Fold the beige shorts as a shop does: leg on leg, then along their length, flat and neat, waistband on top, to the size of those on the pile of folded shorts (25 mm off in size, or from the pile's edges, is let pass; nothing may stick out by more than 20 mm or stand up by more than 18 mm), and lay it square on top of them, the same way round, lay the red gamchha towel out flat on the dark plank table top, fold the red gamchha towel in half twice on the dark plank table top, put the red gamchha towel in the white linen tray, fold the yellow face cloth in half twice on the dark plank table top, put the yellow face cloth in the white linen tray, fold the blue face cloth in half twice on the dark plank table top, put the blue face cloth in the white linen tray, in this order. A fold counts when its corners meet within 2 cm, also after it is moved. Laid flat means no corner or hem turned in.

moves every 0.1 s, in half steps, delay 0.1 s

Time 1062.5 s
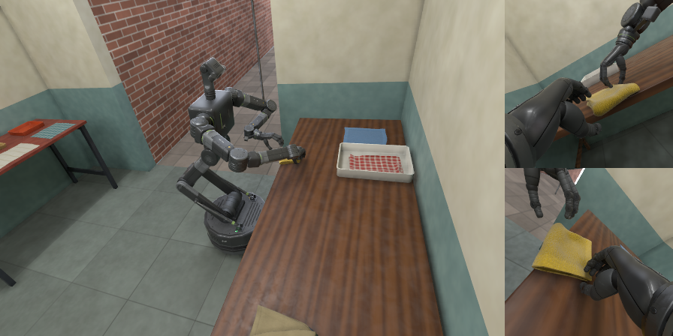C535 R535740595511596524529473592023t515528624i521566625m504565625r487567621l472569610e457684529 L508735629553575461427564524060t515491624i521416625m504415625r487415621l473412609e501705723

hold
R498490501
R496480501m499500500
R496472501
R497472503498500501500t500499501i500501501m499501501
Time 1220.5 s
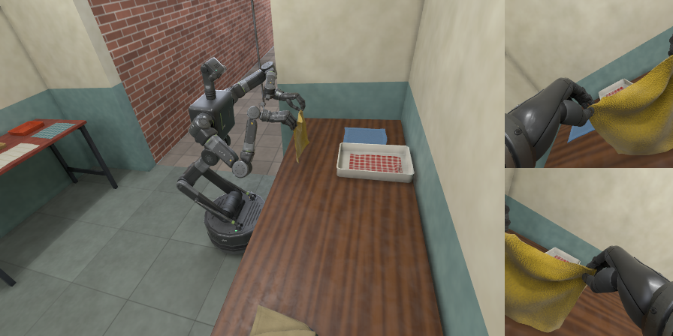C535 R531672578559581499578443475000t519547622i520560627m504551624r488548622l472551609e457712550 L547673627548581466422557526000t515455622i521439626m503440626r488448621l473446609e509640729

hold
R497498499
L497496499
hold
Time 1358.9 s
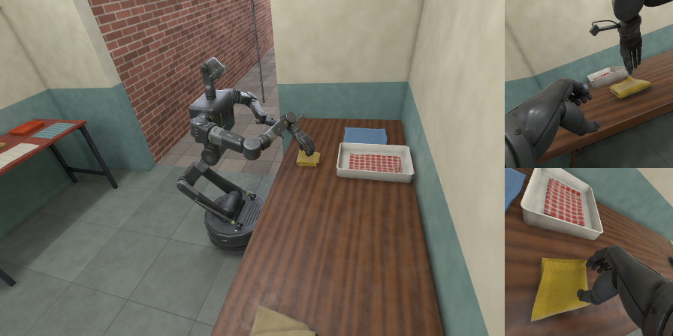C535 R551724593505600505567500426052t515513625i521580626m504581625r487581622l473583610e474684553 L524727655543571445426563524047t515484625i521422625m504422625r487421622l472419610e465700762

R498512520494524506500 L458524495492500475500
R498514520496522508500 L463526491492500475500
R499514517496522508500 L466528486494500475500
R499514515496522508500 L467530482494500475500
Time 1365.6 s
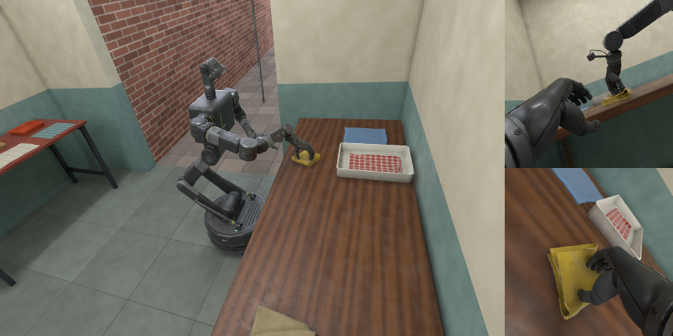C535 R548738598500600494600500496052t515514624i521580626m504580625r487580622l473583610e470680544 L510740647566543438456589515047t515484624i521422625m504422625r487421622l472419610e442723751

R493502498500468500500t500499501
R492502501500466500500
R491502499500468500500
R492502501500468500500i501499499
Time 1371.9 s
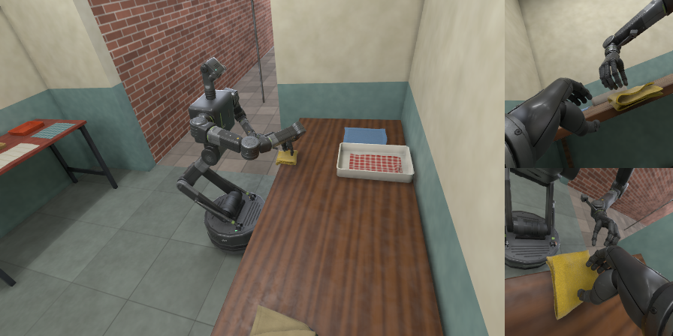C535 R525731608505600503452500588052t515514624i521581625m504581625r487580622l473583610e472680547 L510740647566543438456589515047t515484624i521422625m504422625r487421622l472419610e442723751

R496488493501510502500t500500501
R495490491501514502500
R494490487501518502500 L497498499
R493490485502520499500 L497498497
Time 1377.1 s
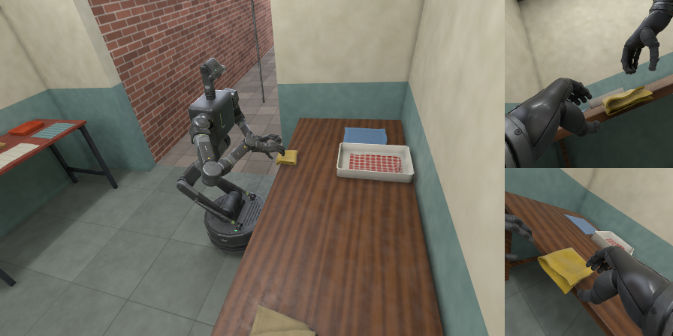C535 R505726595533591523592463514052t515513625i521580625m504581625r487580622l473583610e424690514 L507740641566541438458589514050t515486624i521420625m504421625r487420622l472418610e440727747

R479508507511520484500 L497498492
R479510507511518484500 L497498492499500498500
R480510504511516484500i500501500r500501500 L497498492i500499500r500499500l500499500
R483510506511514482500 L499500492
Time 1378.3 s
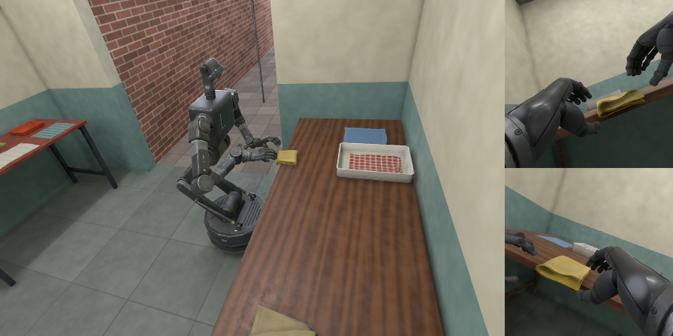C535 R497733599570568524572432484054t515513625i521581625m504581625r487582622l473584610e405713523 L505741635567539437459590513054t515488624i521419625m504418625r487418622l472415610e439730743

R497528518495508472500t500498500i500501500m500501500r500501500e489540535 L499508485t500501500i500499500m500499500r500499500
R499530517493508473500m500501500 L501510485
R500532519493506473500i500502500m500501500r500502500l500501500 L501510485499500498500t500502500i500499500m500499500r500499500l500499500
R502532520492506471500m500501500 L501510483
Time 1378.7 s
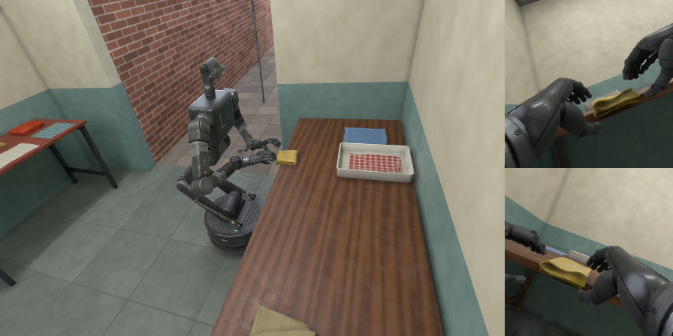C535 R497738602582555518557420484057t515511625i521582625m504582625r487583622l473585610e403721530 L505742632567538437460591513056t515489624i521418625m504417625r487417622l472414609e440732740

R502534518492506471500t500499500m500501500 L501510483i500499500m500499500r500499500
R503528516492504475500m500501500 L502510487
R502522512494502481500 L501506491499500498500
L503502495
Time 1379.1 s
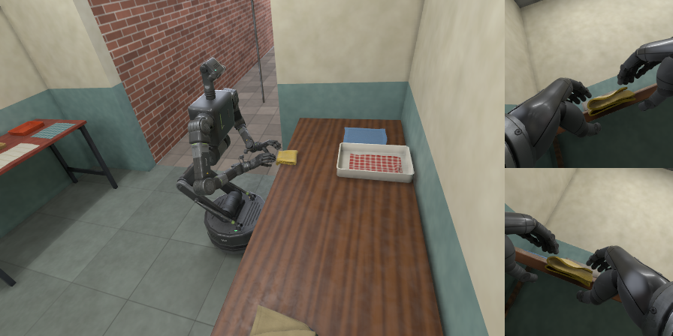C535 R497744605591539513541410487059t514510625i521584625m504584625r487584622l472586610e403728537 L505744630567538436461591513058t515490624i521417625m504416625r487416622l472413609e440734737

R501504502 L501502497
hold
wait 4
R504498499 L504500501
L504502501
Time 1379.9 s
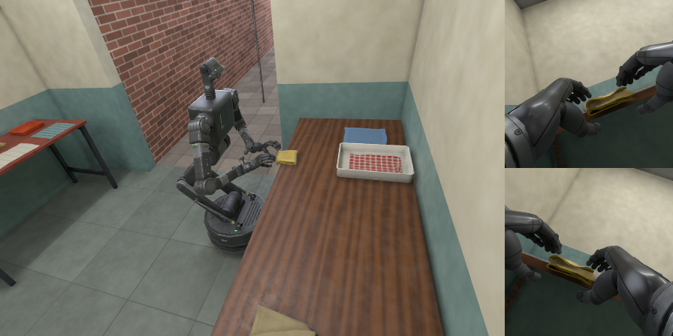C535 R497745606592537512539409487059t514510625i521584625m504584625r487584622l472586610e403729539 L505745629568537436462592512058t515490624i521417625m504416625r487416622l472413609e440734736

hold
L502500499
R502500499
hold
R504500499t501498499i500502500m500502500r501502500l500502500 L504498499t500502500i500498500m500498500r500498500l500498500
R508498499 L508496497
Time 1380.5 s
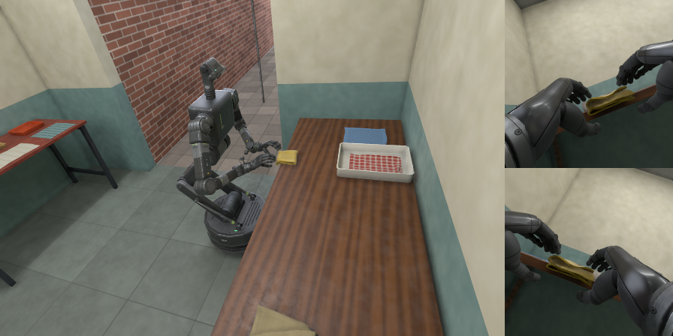C535 R498745606592537512539409487059t515510625i521584625m504584625r487584622l472586610e404729539 L505745629568537436462592512058t515490624i521417625m504416625r487416622l472413609e441734736

R514496498t500496500i500504500m500504500r500504500l500503499 L513496494501500502500t500504500i500496500m500496500r500496500l500497499
R520496496l500502499 L518494492
R523496492t500497500i500503500m500503500r500503500l500503499 L522494491t501503500i500497500m500497500r500497500l500498499
R525496492 L525494492l500499500
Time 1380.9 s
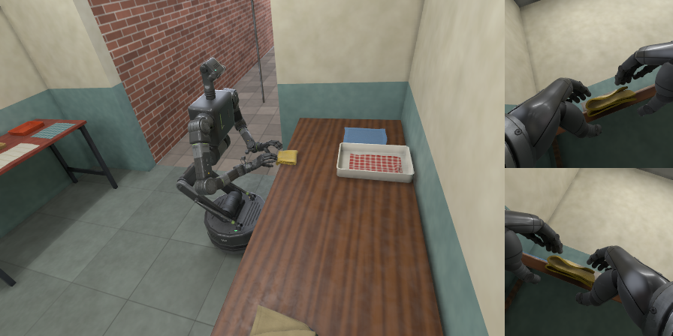C535 R500744605592537512539409487067t515506625i521588625m504588625r487588622l473587610e405729539 L508744628567538436461591513066t515494624i521413625m504412625r487412622l472410609e441735735

R528496491498500501500 L528496491l500499500
R535496491 L534496489t500501500
R538496487 L538496487
R538498487 L538498487
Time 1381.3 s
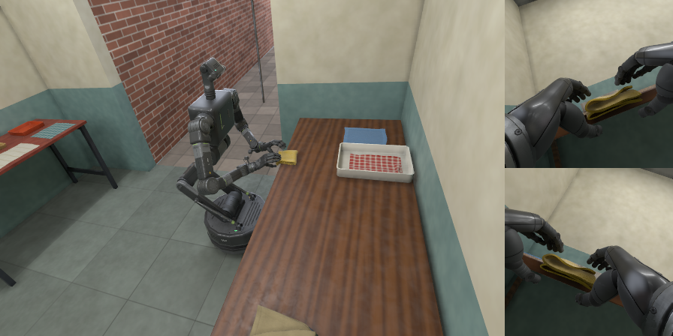C535 R506744603592537512539409488069t515505624i521589625m504589625r488589622l472591609e407729539 L514743626568537436461591513068t515495625i521412625m504411625r487411622l472409608e444736733

R532498489 L532498489
R521498493 L521498493
R509496497t500501500i500498500m500499500r500499500l500499500 L509496497t500498500i500501500m500501500r501501500l500502500
R504494499 L504494499t500493500i499504500m500502500
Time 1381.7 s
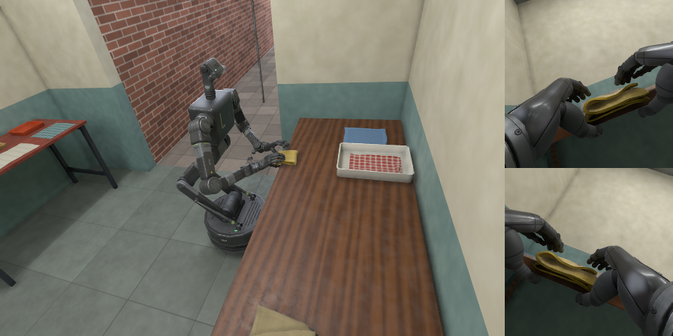C535 R512743602592537512539409488069t515505624i521589625m504589625r488589622l472591609e411728539 L519743624567538436461591513069t515495625i521412625m504411625r487411622l472409609e448737730

R500492500t500502500i500499500r500496500l500497500 L500492500t500496500m500504500r500503500l500503500
R500492500t500507500i500497500m500498500 L500492500t500496500m500502500r500503500
R498492501t500503500m500498500r500498500l499503499 L498492501t500499500i500502500m500502500l500504500
R498492501t500504500i500495500m500495500r500497500l499502499 L499492503i500501500r500506500l500505500
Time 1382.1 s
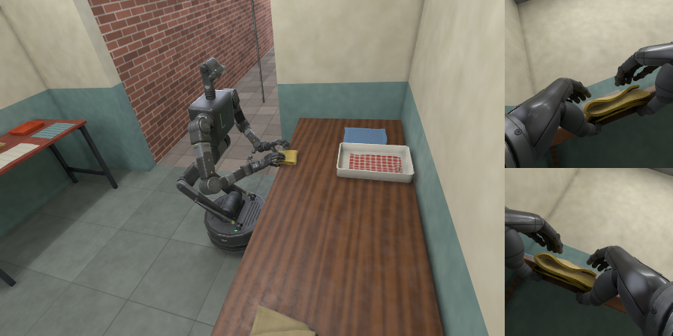C535 R512742602592537512539409488063t515509624i521586625m504587625r488586622l473584611e411728539 L519742624567538436461591513060t515490625i520415625m504414625r488414622l473413609e448737730

R498492501t500505500i500495500m500495500r500495500l499502499 L498494501t500494500i500503500m500502500r500506500l500505500
Ri500495500m500495500r500495500l499502499 L498496501t500496500i500504500m500505500r500504500
R500498500t500504500i500495500m500495500r500495500l499497498 L498496501t500496500i500505500r500504500l500503500
Rt500501500i500499500m500499500r500494500l499495498 L498498501501500502500t500497500i501504500m500505500
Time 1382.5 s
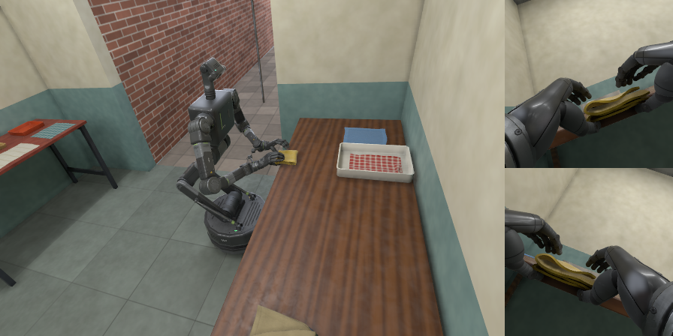C535 R511741602592537512539409488052t515514624i521580625m504581625r488581622l473583611e410728539 L518741625567538436461591513052t515486625i520419625m504418625r488420622l473418609e447737730

R498498501501500502500t500506500i500497500m500499500r500495500l500494498 Lt500496500i501505500m500505500r500504500l500503500e489502499
R498498501501500504500t500504500i500497500m500495500r500498500l500504499 L498498501501500504500m500505500
R500498500502500506500t500504500i500495500r500497500l500501500 L498498501502500506500t500496500i500503500m500501500r500505500l500505500
R500498500502500506500t500503500i500496500m500495500l500497500 L498498501502500506500t499499500i500502500m500501500r500502500l500503500
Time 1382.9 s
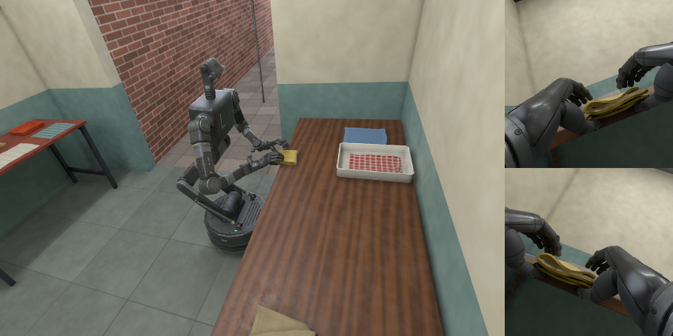C535 R511741602591539512540409487043t515518624i521576625m504577625r488576622l473580609e410728538 L518741625567539437459590513043t516482625i521424625m504424625r488424622l473422609e446737730

R500500500502500506500t500504500i500496500m500495500r500496500 L498500501502502506500t499496500i500504500m500505500r500504500l500504500
R498500501502500506500t500502500i500499500m500499500r500495500l500493500 L498498501501500504500t500496500m500505500
Rt500506499i500496499m500498499r500495500l500493500 L499500503501500504500t500495500i500505500m500505500r500504500l500504500
R498500501501500504500t500503500i500496500m500496500r500498500l500497500 L498500501501500504500t500498500i500502500m500501500r500505500l500505500
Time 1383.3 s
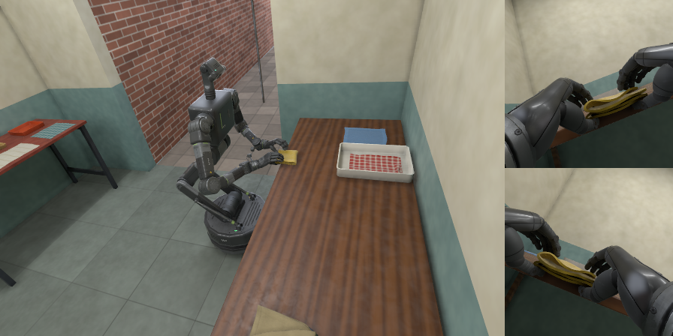C535 R510741602590542512544411486036t515522624i521572625m504573625r488570622l473573609e410728538 L517741625565542437456589514034t515478625i521429625m504428625r488429622l473426609e444737730

Rt500503500i500496500m500495500r500497500l500497500e505496496 Lt500493499i500504500m500501500r500506500l500506500
Rt500502500i500497500m500496500 L498500501t500496500m500504500r500502500l500502500
R500500500t499503500i500496500m500495500r500496500l500496500 Lt500495500i500505500m500505500r500502500l500502500
Rt499503500 L498500501m500505500
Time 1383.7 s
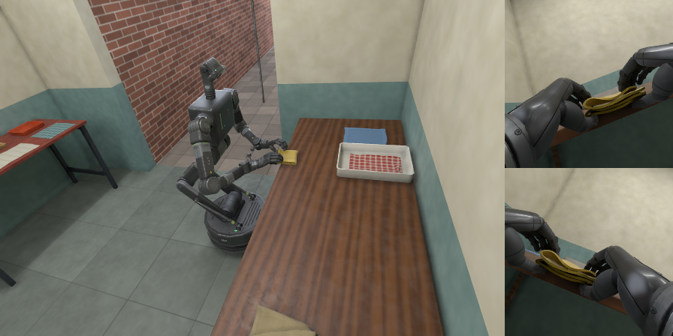C535 R510741602589543513545412486027t516526624i521567625m504567625r488567622l472569609e410727537 L517741625564543437455588515025t515473624i521433626m504432625r488434622l473432609e443737730

R498500501t500503500i500496500m500495500r500497500l500496500 L498500501t500496500i500504500m500505500r500504500l500504500
Rt500504500m500497500 Lt500497499m500501500r500506500l500506500
R498500501i500496500m500496500r500496500l500496500 Lt500491497i499505498m500502499r500506500l500506500
Rt500504500 L500502500t501486496i499508498m500503499
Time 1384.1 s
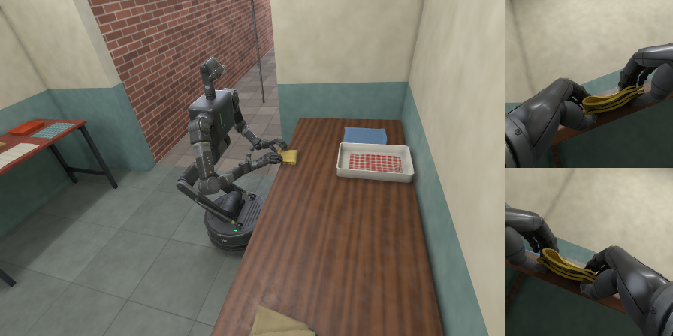C535 R510741602589543513545412486019t515530624i521563625m504563626r488563622l472565609e410727537 L516741625564543437455588515017t515469624i521437626m504436625r488439622l473437609e442737730

R498502501t500504500i500496500m500495499r500496500l500496500 L498502501r500502500
Rt500504500i500496500 L498502501
R498504501t500505500i500495500m500494500r500496500l500496500 Lt500491497i500507498m500502499r500502500l500502500
Rt500505500i500495500 L500502500
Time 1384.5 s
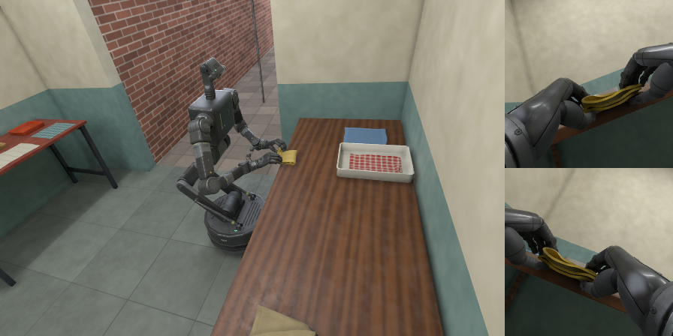C535 R509742602589543513545412486013t515532625i521560626m504560626r488559622l472560609e410727537 L516742625565543437455588515009t516463623i521439625m504438624r488442622l473439609e442737730

Rt500503499i500497499m500498499r500497500l500497500 L500502500
R501502502t500509498i499493498m500495498r500494500l500494500 Lm500502500
Rt501515496i499490497m500493497r500494500
Rt501518495i499489497m500492497 Lt500491497i500508498
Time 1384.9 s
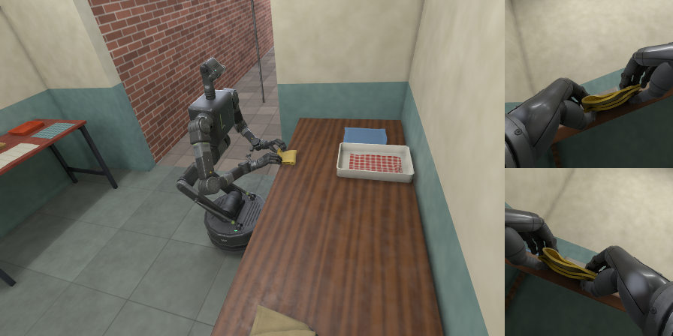C535 R509742602589543513545412486011t515534625i521559626m504560627r488554622l472555609e409727538 L516742625565543437455588515009t516463623i521439625m504439624r488443622l473441609e442737731

Ri499489496 Lt501490497
R500502500 L500500500m500502499r500501500
Ri500488496m501492497r500498499l501499500 Ll499501500
Ri500488496 Li499508497m500503499
Rt501516494l500499500 Lt500489497
hold
hold
Li500510497r500501500l500501500
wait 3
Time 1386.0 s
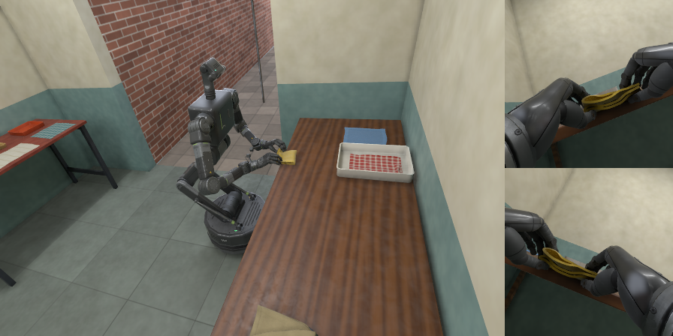C535 R509742602589543513544412486008t516536625i522558626m504560627r488549621l472551609e409727538 L516742625564543437455588515008t516462623i521438625m504440624r488445622l472443609e442737731

R502498499501500504500 L502496499501500504500
R502492499503500508500 L504492499502500506500
R504486499504500511500 L506484500504498511500
R506480498504500513500 L506480500504500513500
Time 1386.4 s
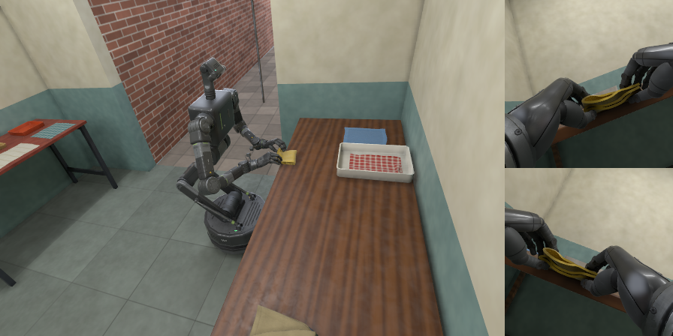C535 R509741602588545513547413485008t515536624i522558626m504560627r488549621l472551609e409727537 L516741625563546437453587516008t516462623i521439626m504440624r488445622l472443609e441737730

R508476497505500515500 L506476498502500514500
R508476497505500515500 L506476498504500513500e500504494
R508476497505500515500 L508474499504500513500e519500500
R508476497505500515500 L508476497505500515500e539494510
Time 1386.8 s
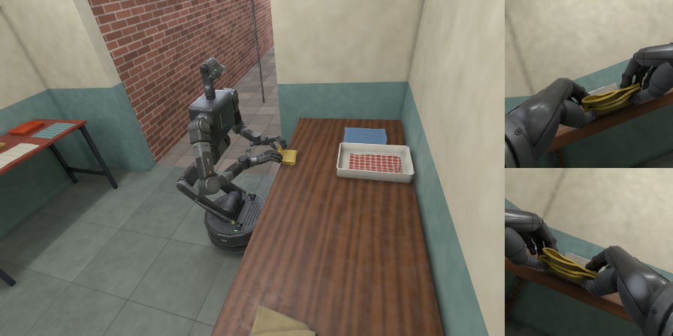C535 R510737602583553515555419482008t515536624i522558626m504559627r488549621l472551609e410726536 L517737625559553439445581518008t516462624i521439625m504440624r488445622l472443609e439738728

R509476497505500515500 L509478497505500515500
R509478497505500515500 L509480497505500515500
R509478497505500515500 L509480497505500515500
R511478496505500515500 L509478497506500517500
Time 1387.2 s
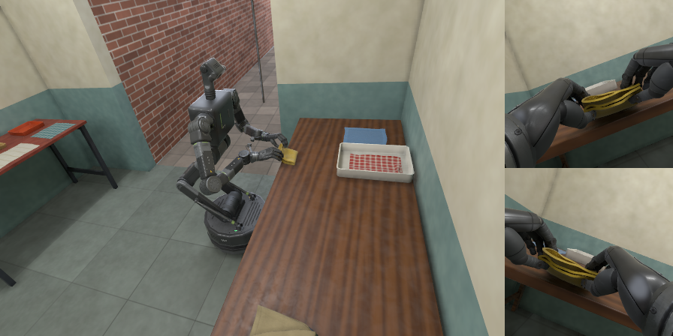C535 R511733602577561517564426479008t515536624i522558626m504559627r488549621l472551609e413724534 L518733625553561441437575520008t516463624i521439625m504440624r488445622l472443609e448737730

R513478496505500515500 L511478496506500517500t501489496
R513478496505500515500 L513478496505500515500
R513478496505500515500 L516480497505500515500m500503500
R513478496505500515500 L515478495505500515500
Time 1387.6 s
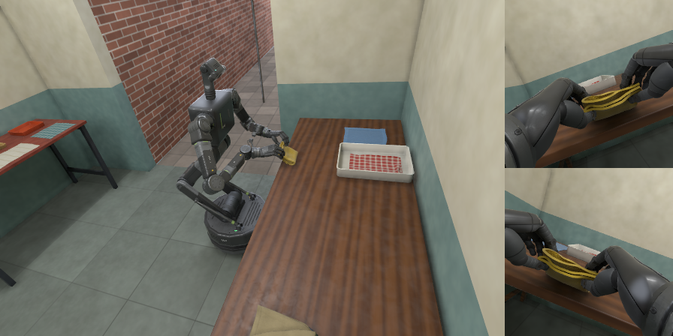C535 R513730601570568519571433477008t515536624i522558626m504559627r488549621l472551609e417722532 L520729624546568443429567522008t516463624i521440625m504441624r488445622l472443609e458735730

R515480495505500515500 L515478495505500515500l500501500
R515480495505500515500 L515480495505500515500t501488496r500501500
R517480494505500515500 L515480495505500515500i499509498
R517480494505500515500 L515482495505500515500
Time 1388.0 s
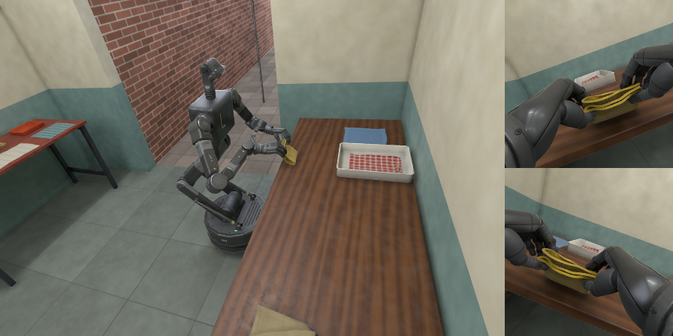C535 R516726600563575522577442475008t515536624i522557626m504559627r488549621l472551609e422718531 L523726623539575446422558525007t516463624i521440625m504442625r488446622l472444609e467732728

R517482494505500515500 L517482494505500515500t501487496
R517482494505500515500 L519482494506500517500i500510497m500503499r500501500l500501500
R519484494505500515500e533472491 L519484494506500517500t501486495e547480484
R519484494505500515500 L519484494505500515500
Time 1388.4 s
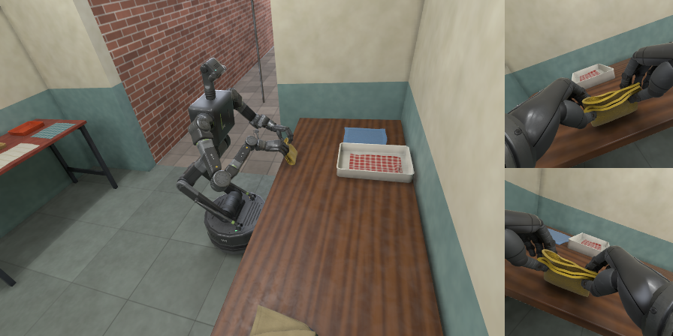C535 R519723599555580525583451473008t515535624i522557626m504558626r488549621l472551609e428715530 L526723622530580448417548527007t515464624i521441626m504442625r488446622l472444609e476730725

R521484493503500516500 L521484493505500515500t501485495
R519482494506500517500 L521482493505500515500
R520480491505500515500 L521480493505500515500
R520478491505500515500 L519478494505500515500
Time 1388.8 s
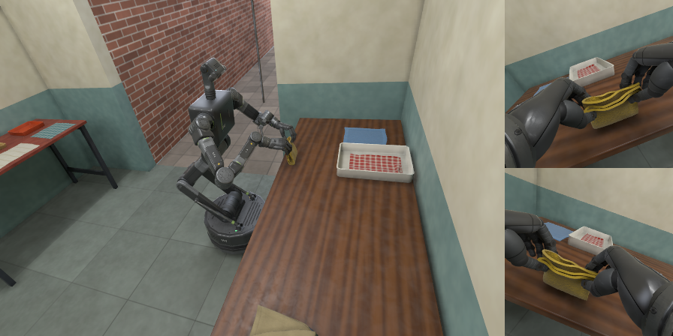C535 R523720598546585527588462471008t515535625i522557626m504558626r488549621l472551609e435710529 L530720621521585451412538528007t515464624i521441626m504442625r488447622l472445609e484726721

R521478493506500517500 L519478494506500517500
R519476494506500517500 L521476493506500517500r500501500l500501500
R519474494506500517500 L521474493506502517500
R520474491506500517500 L520472491506502517500
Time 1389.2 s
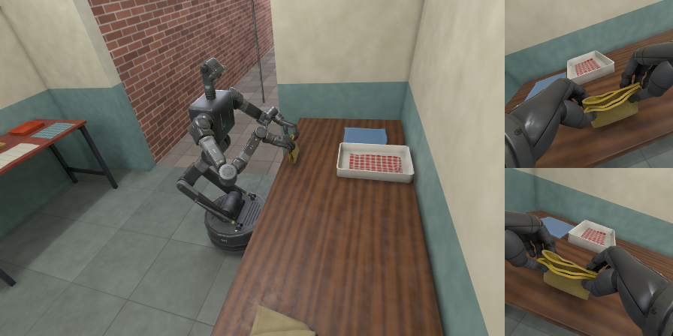C535 R527717596536588531591473470008t515535625i522557626m504558626r488549621l472551609e440705528 L534716619512588454408527529007t515464624i521441626m504442625r488447622l472445609e491722716

R522472491505500515500 L521472493505500515500
R523472492504500511500 L523472492504500511500
R523470492503500508500 L523470492503500508500
R525470492 L525470492
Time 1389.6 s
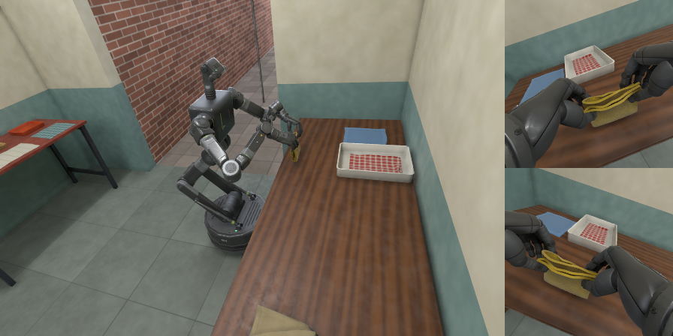C535 R531712595528590533594483469008t514535625i522557626m504558626r488549621l472551609e446700529 L538711618503590457406517531007t515465624i521442626m504442624r488448622l472446609e498718710

R528470491501500504500 L528470491501500502500
R532470489e524474503 L532472489501500502500
R534470489501500502500 L534470489501500502500
R534472487501500502500 L534470489501500502500
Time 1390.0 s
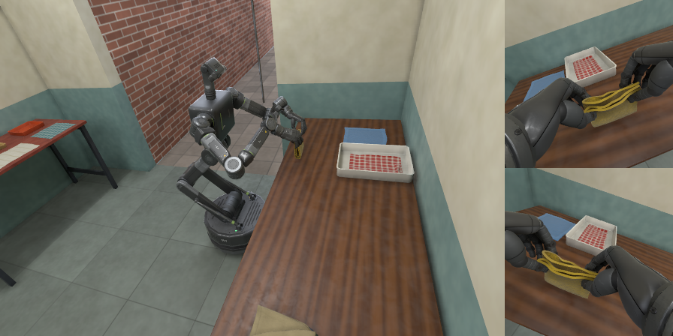C535 R537706593525591534594485469008t514535625i522557626m504558626r488549621l472551609e450696530 L544706616501591458406515531007t515465624i521442625m504443624r488448622l472446609e502713706

R534472489 L534470489501500502500
R534474489 L534474489
R536476488 L536476488
R536478488 L536480488
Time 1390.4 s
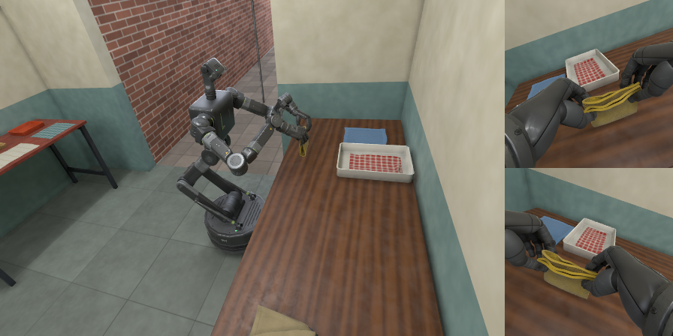C535 R545701590524591535594486469008t514535625i522557626m504558626r488549621l472551609e455692531 L551701613500591458406514531007t515465624i521442625m504443624r488448622l472446609e506709702

R536480488 L536482488
R535482486 L538482487i499509497
R537484486 L538484487
R536486488 L536486488
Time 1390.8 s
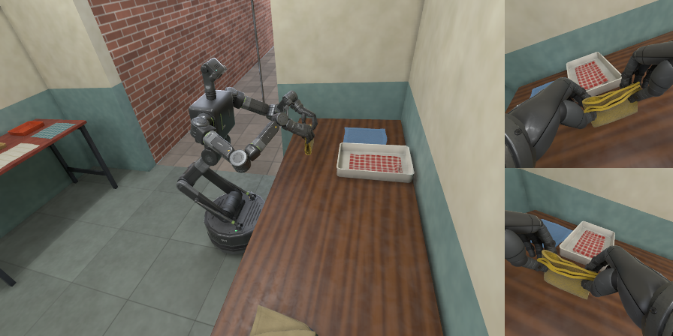C535 R552698587524591534594486469008t514535625i522557626m504558626r488549621l472551609e458689533 L559698610500591458406514531007t515465624i521442625m504443624r488448622l472446609e509705697

R530488490 L530488490
R523490492 L523490492e508482491
R511496496 L511494496
hold
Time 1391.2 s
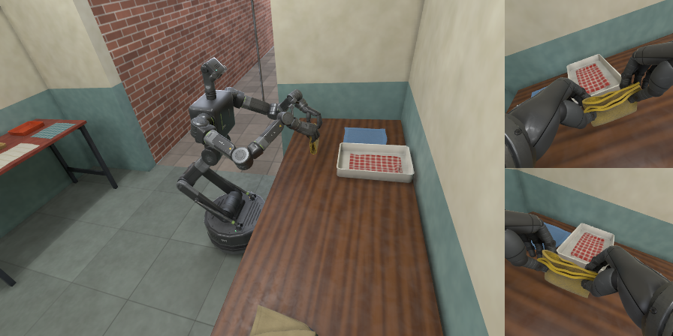C535 R558697585524591534594486469008t514535625i522557626m504558626r488549621l472551609e461687536 L565696608500591458406514531007t515465624i521442625m504443624r488448622l472446609e511701694

R498498501
hold
hold
hold
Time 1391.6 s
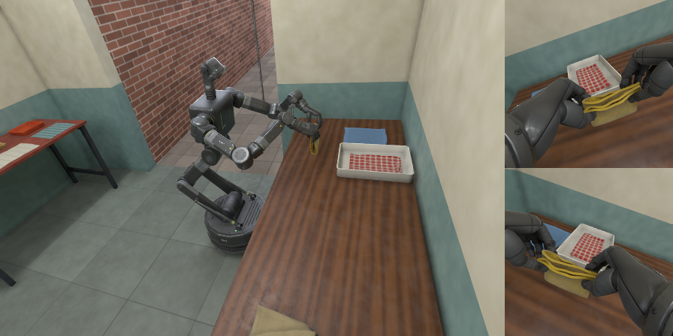C535 R559697585525591534594486469008t514535625i522557626m504558626r488549621l472551609e462687536 L565696608500591458406514531007t515465624i521442625m504443624r488448622l472446609e511700694

hold
R494496502 L494496502
hold
hold
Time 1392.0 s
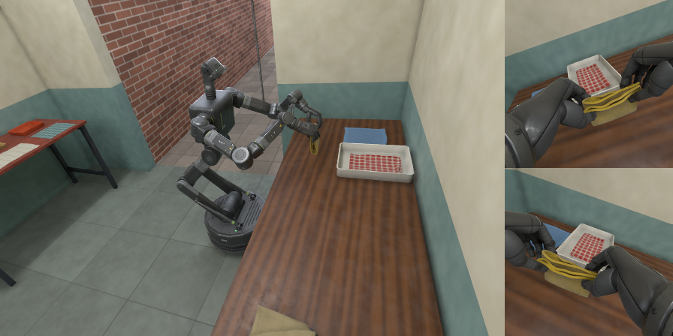C535 R558696585525591534594486469008t514535625i522557626m504558626r488549621l472551609e462687536 L565696608500591458406514531007t515465624i521442625m504443624r488448622l472446609e511700694

hold
hold
hold
hold
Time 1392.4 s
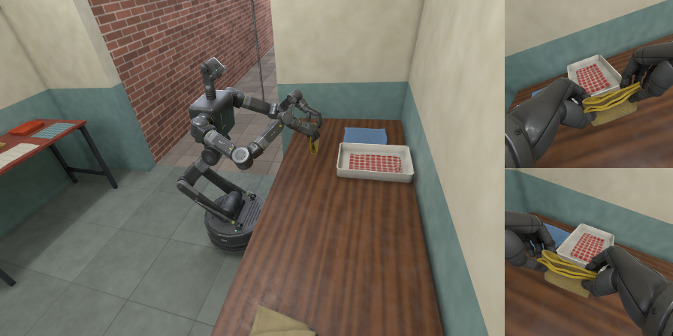C535 R558696585525591534594486469008t514535625i522557626m504558626r488549621l472551609e462687536 L565696609500591458406514531007t515465624i521442625m504443624r488448622l472446609e511701695

B504500500
B512500500
B521500500
L504502499501500502500 B531500500
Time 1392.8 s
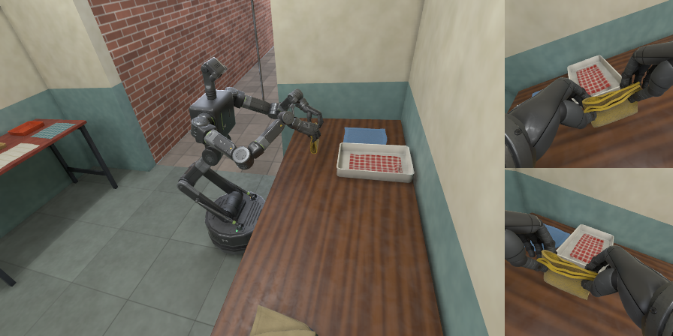C535 R560696585525591534594486469008t514535625i522557626m504558626r488549621l472551609e463687535 L567696608500591458406515531007t515465624i521442625m504443624r488448622l472446609e513701694

R504502499 B539500500
B545499500
L500498500 B551499501
B555500501
